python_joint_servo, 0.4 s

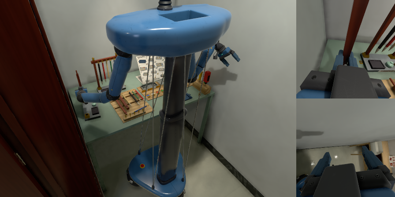R joints 80 10 133 -45 -107 -32, -2 -636 1222, -61 -47 -64, -71 -3 70, 94. L joints 39 14 61 84 -45 -97, 621 447 968, 96 -14 -25, -14 -99 0, 17. Torso joints 822. Base. Camera -793 554 1851, 69 -38 -61, -49 -87 -1
right.servo_j([1.404, 0.173, 2.318, -0.789, -1.868, -0.554])
right.gripper.move(0.094)
left.servo_j([0.676, 0.240, 1.071, 1.469, -0.792, -1.691])
left.gripper.move(0.017)
torso.move(0.822)
base.move(0.000, 0.000, 0.000)

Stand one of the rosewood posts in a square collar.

left.servo_j([0.675, 0.245, 1.057, 1.466, -0.789, -1.694])
left.gripper.move(0.000)
